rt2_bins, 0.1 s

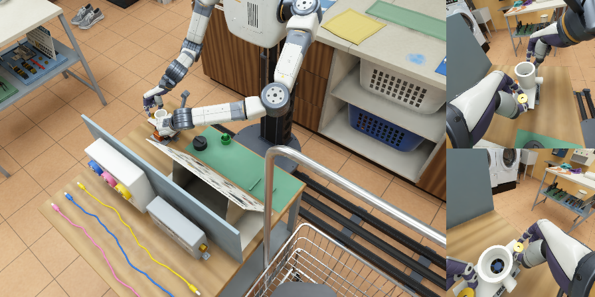R 560 -174 79, 39 19 -90, 44 -90 0, 10, tips 15 29 124, 16 63 126, 7 45 62, -10 43 56, -22 42 51. L 562 -50 81, -37 -21 -91, -50 86 1, 10, tips 15 -30 124, 15 -64 125, 6 -45 62, -10 -43 56, -22 -42 51. Base. Camera 1074 786 1146, -41 -45 -79, -65 75 -8

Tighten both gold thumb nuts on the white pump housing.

0 128 128 129 128 128 151 232 128 125 129 128 131 129 128 128 128 128 128 128 128 128 128 128 128 127 128 128 150 233 128 131 129 128 125 129 128 128 128 128 128 128 128 128 128 128 128 128
